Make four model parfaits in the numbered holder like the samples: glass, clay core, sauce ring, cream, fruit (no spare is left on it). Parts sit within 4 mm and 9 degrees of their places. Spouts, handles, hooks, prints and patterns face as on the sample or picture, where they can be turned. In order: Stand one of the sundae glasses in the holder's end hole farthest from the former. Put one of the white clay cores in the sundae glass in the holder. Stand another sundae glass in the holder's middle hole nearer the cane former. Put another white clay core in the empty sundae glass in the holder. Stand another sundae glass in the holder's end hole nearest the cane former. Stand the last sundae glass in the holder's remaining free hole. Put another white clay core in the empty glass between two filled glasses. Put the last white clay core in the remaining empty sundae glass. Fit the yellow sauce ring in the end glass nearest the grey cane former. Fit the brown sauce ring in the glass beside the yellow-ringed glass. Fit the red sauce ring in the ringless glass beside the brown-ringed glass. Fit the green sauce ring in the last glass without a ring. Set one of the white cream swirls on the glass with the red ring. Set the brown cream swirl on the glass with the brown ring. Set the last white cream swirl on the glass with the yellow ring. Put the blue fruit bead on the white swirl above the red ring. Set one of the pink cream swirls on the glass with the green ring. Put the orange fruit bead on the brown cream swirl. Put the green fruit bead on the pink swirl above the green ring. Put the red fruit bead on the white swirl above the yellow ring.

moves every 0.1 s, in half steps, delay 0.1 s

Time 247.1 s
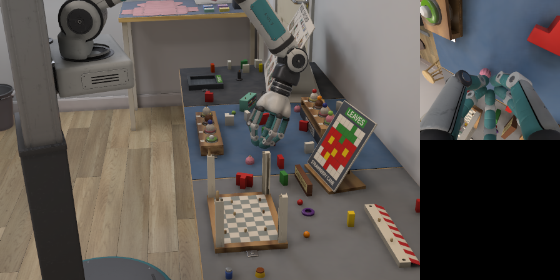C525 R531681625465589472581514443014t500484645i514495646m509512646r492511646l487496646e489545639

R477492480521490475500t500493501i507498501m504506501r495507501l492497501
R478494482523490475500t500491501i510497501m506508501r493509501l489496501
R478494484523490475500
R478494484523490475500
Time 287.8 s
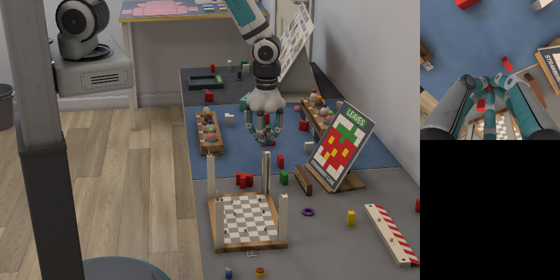C525 R530670620500600499522499402012t500487648i513496647m508511647r491512648l487496647e472524628

R445488596
R445486596
R447486595
R447488595
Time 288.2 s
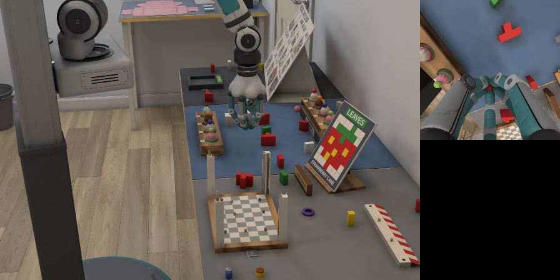C525 R520668639500600499522499402012t500487648i513496647m508511647r491512648l487496647e465518639

R447488595
R445488596502500500500
R445490596
R446490593
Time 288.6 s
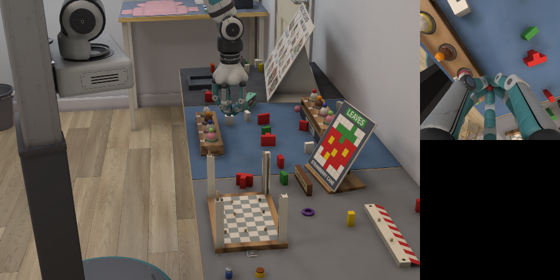C525 R509666660500600499522499402012t500487648i513496647m508511647r491512648l487496647e458515649

R448492593
R448494593
R450498591
R458500572
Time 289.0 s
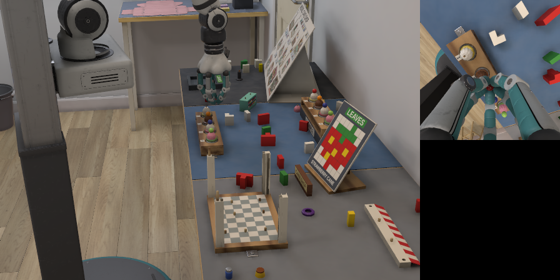C525 R498665680501600499522499402012t500487648i513496647m508511647r491512648l487496647e452513658

R470502549
R485502524
Rt500504498m498497498r502496498
R500498498
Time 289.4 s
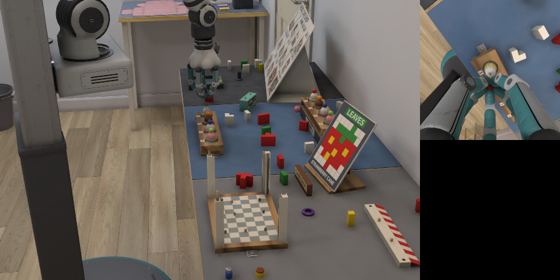C525 R492665690500600500522500402012t500487648i513496647m508511647r491512648l487496647e451514662

hold
hold
R500498498
R501498496
hold
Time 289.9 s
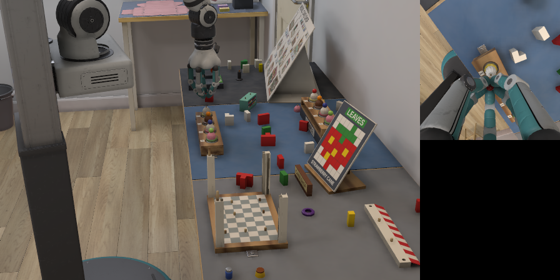C525 R492665690500600500522500402012t500487648i513496647m508511647r491512648l487496647e451514662

hold
hold
R500516498t500508496i491502495m494492495r506491494l509502495
R502534500t500515491i482505488m488484488r512484488l517505489
R502540500t500521487i474508481m483478481r517477480l525508482
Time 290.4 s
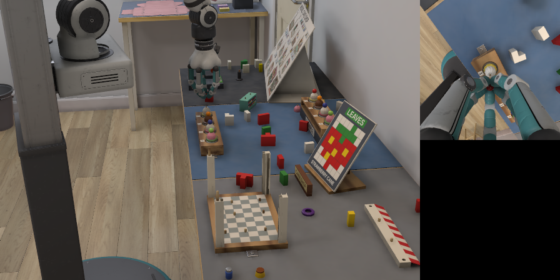C525 R493668690500600500522500402011t500488648i512496647m508511647r492511647l487496647e454516664

R500536498t500521486m484478480r517477480l525508482
R497526497m484478481
R497516497r517477480
R499510496
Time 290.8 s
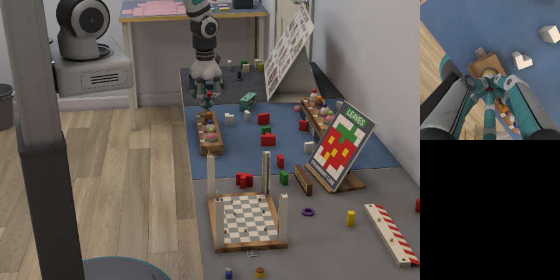C525 R493675690500600500522500402009t500489647i510496646m507510646r492511647l489496646e458519666

R499512496
hold
R498506498
Rl523509483
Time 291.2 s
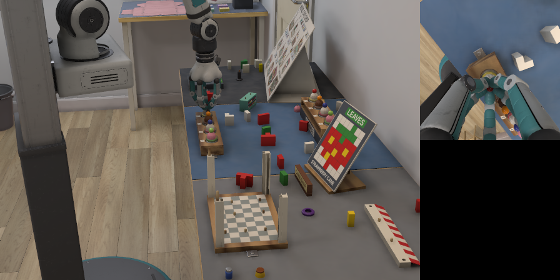C525 R493676690500600500522500402009t500489647i510496646m508510647r492511647l489496646e458520667

hold
R499504496t500517489i479507485m485480484r516479483l521509486
R499494496t500514492i483506489m488484488r513483487l516507490
R497484497t500512494i487504492m490487491r511486490l513506492
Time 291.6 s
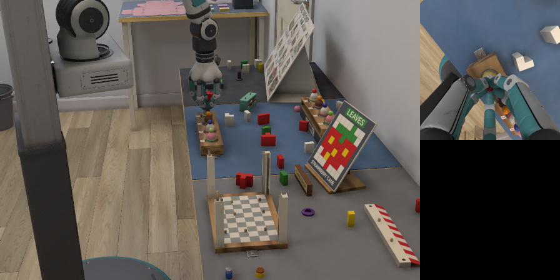C525 R493675690500600500522500402009t500489647i511496646m508510647r492511647l488496646e458520666

R497486497t500510494i489503493m491489492r510488491l511505493
Rt500509495i491503495m492490493r509489492l509504495
R500496498t500508495i492503495m493491493r508490493l508504495
Rt500507496i493503496m493492494r507491494l507504496
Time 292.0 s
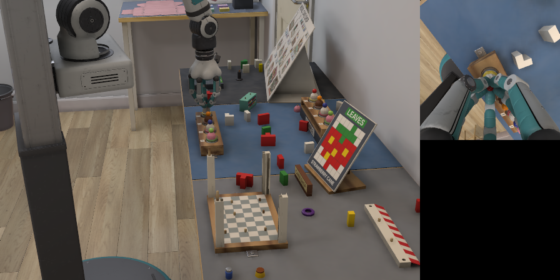C525 R493674690500600500522500402010t500488647i511496646m508511647r492511647l488496646e457519666

Rm494492495l506504496
Ri494502497m494493496r506492495
R500504498t500507497l505503497
R500512498t500506497
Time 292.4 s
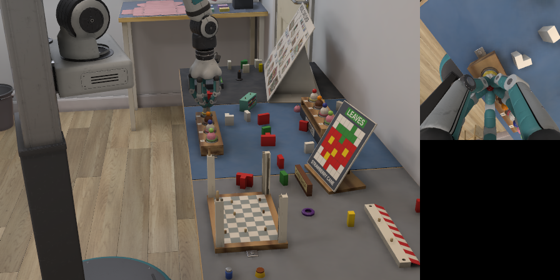C525 R493673690500600500522500402011t500488647i512496647m508511647r492512647l488496646e457519666

R500514498i494502497m494493495
hold
R497502497i495502497
hold
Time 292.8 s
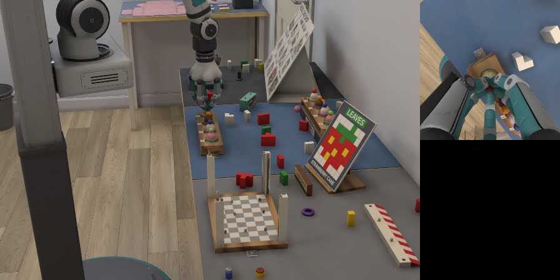C525 R493675690500600500522500402011t500488647i512496647m508511647r492512647l487496646e458520666

hold
R500500498t500503499i497501499m497497498r503496498l502501499
R500498498t500500501i500500501m500499500r500499500l501500500
Rt500499500i501500500m500501500r500501500l499500500
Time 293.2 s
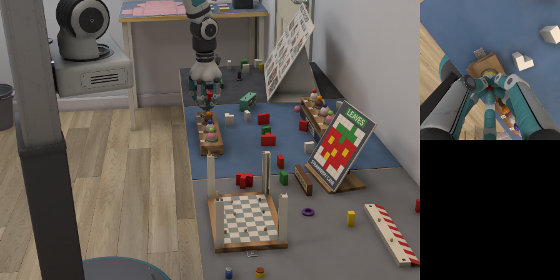C525 R493675690500600500522500402012t500487648i512496647m509511647r491512648l487496647e458520666

R497498497m500501500r500501500
Rt500499499i501500499m500501499r500501499l499500499
Rt500499499m501501499r499501499l498500499
Rt500495500i505498500m503504500r497504500l495498500
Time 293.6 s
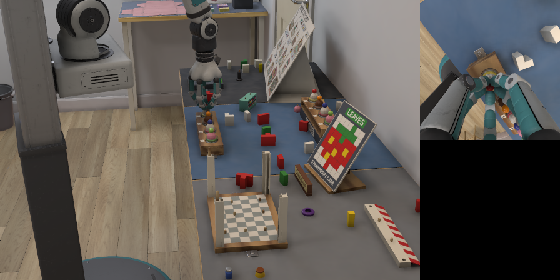C525 R493675690500600500522500402015t500486647i513496647m509513647r491513647l486495646e458519666

Rt500492499i508497500m505506499r495506499l492497500
Rm503505500r497504500l493498501
Ri504499500l496499500
Rm500501500l499500500
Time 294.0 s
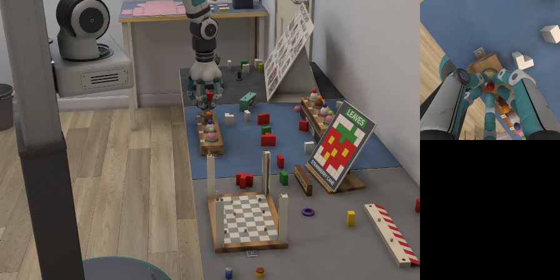C525 R493675690500600500522500402028t500479646i520493646m513518647r487518647l479493646e458519666

R500486498t500497500i503499500m502502500r499502500l498499500
R500464498t500494500i506498500m504505500r497505499l495498500
R504438499t500491500i509497500m506507500r495507499l492497500
R514416499t500491500i509497500m505508500r494507500l491497500
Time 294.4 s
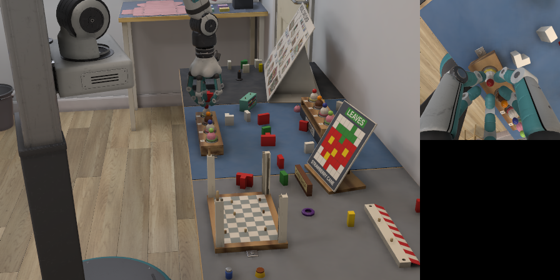C525 R493668690500600500522500402037t500473646i525492646m516521647r485521646l475492646e453515663

R527406500m504505500
R537406500m502503500
R539420500
R531438502r500501500
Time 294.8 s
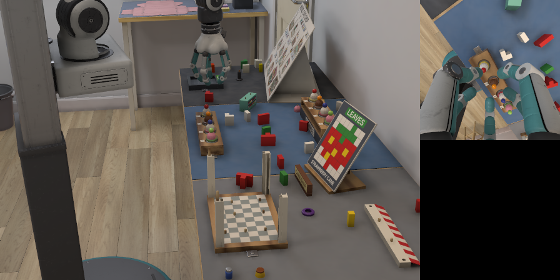C525 R500649690500600500522500402050t500467646i531490646m519526647r481526647l469490646e444509655

R518460500
R508482498
hold
hold
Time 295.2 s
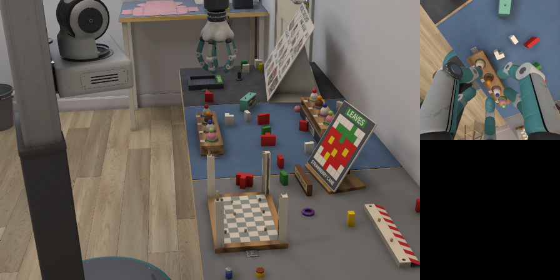C525 R503644691500600500522500402050t500467646i531490646m519527647r481527647l469490646e442508654

R497498497
hold
hold
hold
hold
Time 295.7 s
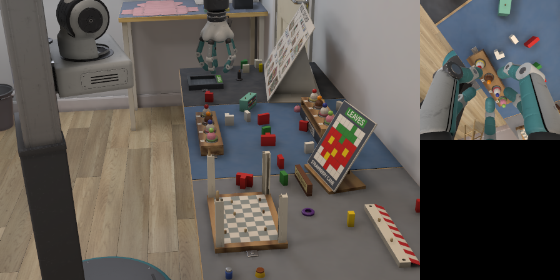C525 R503644691500600500522500402050t500467646i531490646m519527647r481527647l468490646e442508654

hold
hold
hold
hold
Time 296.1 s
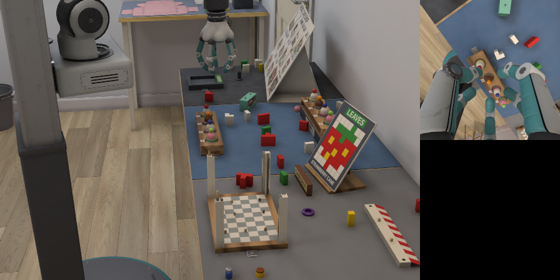C525 R503644691500600500522500402050t500467646i531490646m519527647r481527647l468490646e442508654

hold
hold
hold
hold
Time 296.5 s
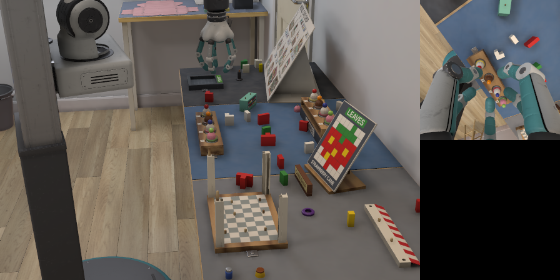C525 R503644691500600500522500402050t500467646i531490646m519527647r481527647l468490646e442508654

done
